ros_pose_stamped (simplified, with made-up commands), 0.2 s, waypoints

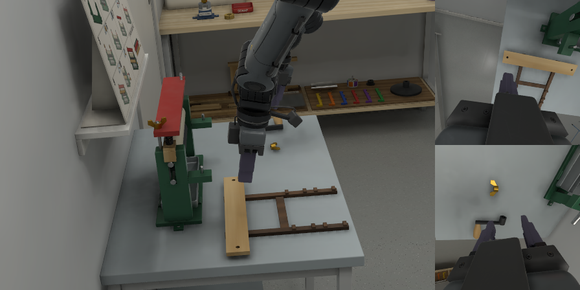R 115 -209 885, 33 3 -94, 82 49 30, 58. L 189 332 958, 18 0 -98, 1 -100 0, 0. Base. Camera 195 1562 1648, 3 -89 -45, -100 1 -9
right_pose: {position: {x: 0.1150, y: -0.2086, z: 0.8847}, orientation: {x: 0.497, y: 0.851, z: 0.095, w: 0.137}}
right_gripper: {position: 0.0579}
left_pose: {position: {x: 0.1887, y: 0.3323, z: 0.9575}, orientation: {x: -0.996, y: -0.006, z: -0.093, w: 0.001}}
left_gripper: {position: 0.0000}
base: {forward: 0.0000, left: 0.0000, turn_left: 0.000}

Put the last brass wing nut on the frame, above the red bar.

right_pose: {position: {x: 0.1019, y: -0.1954, z: 0.8726}, orientation: {x: 0.335, y: 0.930, z: 0.067, w: 0.137}}
left_pose: {position: {x: 0.1854, y: 0.3369, z: 0.9541}, orientation: {x: -0.996, y: -0.003, z: -0.088, w: 0.001}}
base: {forward: -0.0001, left: 0.0002, turn_left: 0.001}
